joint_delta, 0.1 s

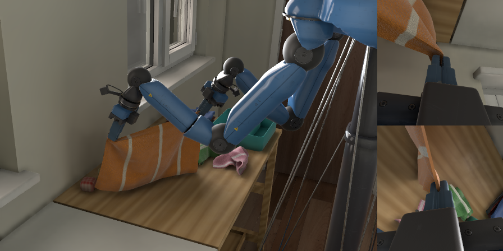R joints -34 10 127 -11 -107 -37, 474 2 260, 49 11 -86, 80 -44 40, 3. L joints 13 29 99 -1 -105 170, 634 349 262, 38 10 -92, -8 99 8, 4. Torso joints 697. Base. Camera -154 1469 875, 39 -84 -39, -90 -43 4

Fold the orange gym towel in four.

R500479508532497518497 L505475518491495501497 B500500500
